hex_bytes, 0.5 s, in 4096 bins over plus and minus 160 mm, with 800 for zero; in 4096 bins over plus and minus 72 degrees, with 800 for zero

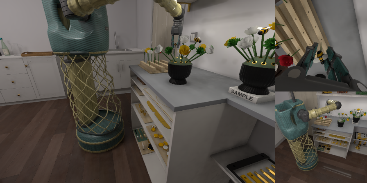R 318 65 1111, 1 100 1, 91 -1 -42, 30. Base. Camera 1146, 0 40 92, 100 1 0

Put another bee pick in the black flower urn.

30E86467B79F886A86C1B800800800
